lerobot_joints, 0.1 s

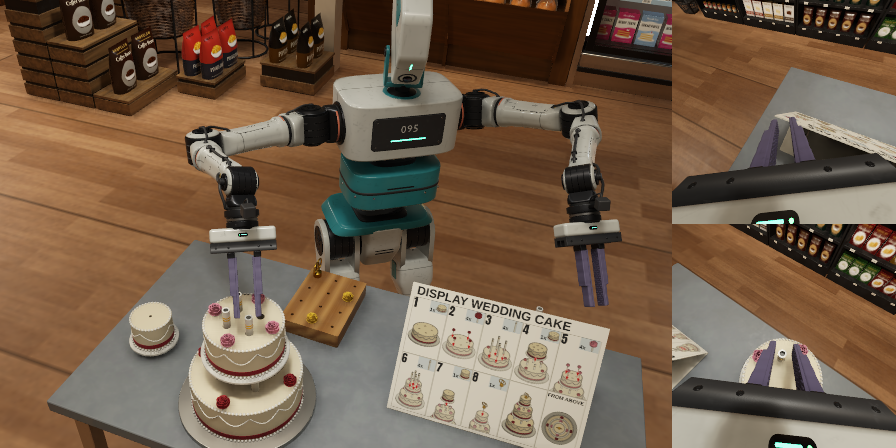R joints 101 74 -86 86 79 -68 21, 602 -507 1111, 62 -7 -78, -12 -99 0, 30. L joints 109 31 -107 71 82 -54 42, 736 205 1108, 67 -6 -74, -7 -100 3, 21. Torso joints 394. Base. Camera 1504 -615 1979, -77 24 -59, 27 96 4
{"right_j1.pos": 100.6, "right_j2.pos": 73.6, "right_j3.pos": -86.2, "right_j4.pos": 86.1, "right_j5.pos": 79.0, "right_j6.pos": -67.9, "right_j7.pos": 20.7, "right_grip.pos": 24, "left_j1.pos": 108.7, "left_j2.pos": 31.4, "left_j3.pos": -107.1, "left_j4.pos": 70.8, "left_j5.pos": 81.8, "left_j6.pos": -54.0, "left_j7.pos": 42.2, "left_grip.pos": 16, "t1.pos": 393.8, "forward.pos": 0.0, "left.pos": 0.0, "turn_left.pos": 0.0}

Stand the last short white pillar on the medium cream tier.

{"right_j1.pos": 104.0, "right_j2.pos": 71.7, "right_j3.pos": -84.1, "right_j4.pos": 83.7, "right_j5.pos": 79.9, "right_j6.pos": -73.0, "right_j7.pos": 19.2, "right_grip.pos": 24, "left_j1.pos": 109.6, "left_j2.pos": 34.8, "left_j3.pos": -110.1, "left_j4.pos": 79.1, "left_j5.pos": 81.6, "left_j6.pos": -54.9, "left_j7.pos": 46.2, "left_grip.pos": 23, "t1.pos": 392.0, "forward.pos": 0.0, "left.pos": 0.0, "turn_left.pos": 0.0}
